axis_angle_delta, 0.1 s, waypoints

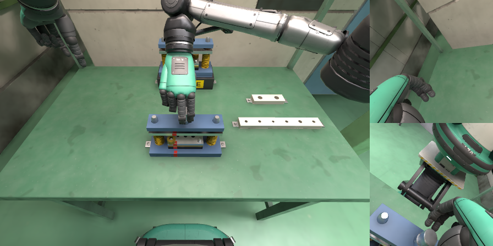R 407 -3 173, -2 -1 -100, -100 1 2, 32, tips 15 24 124, 24 70 125, 6 71 126, -10 40 66, -21 39 59. L 522 284 261, -1 1 -100, -71 -71 0, 62, tips 15 -8 124, 23 -85 125, 6 -86 126, -10 -40 66, -21 -39 60. Base. Head 0 44. Camera 137 0 465, 62 0 -78, 0 -100 0

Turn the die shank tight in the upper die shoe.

right position: 0.0 0.1 0.0; rotation: -0.03 -0.03 1.00 25.8; gripper: 3.2; thumb: 0.0 0.1 0.0; index: 0.0 0.0 -0.1; middle: 0.0 0.0 0.0; ring: 0.0 0.0 0.0; little: 0.0 0.0 0.0
left position: -0.1 0.0 0.0; rotation: 0.45 -0.13 0.88 0.5; gripper: 6.2; thumb: 0.0 0.1 0.1; index: 0.0 0.0 0.0; middle: 0.0 0.0 0.0; ring: 0.0 0.0 0.0; little: 0.0 0.0 0.0
base: 0.0 0.0 0.0
head: -0.3 0.0
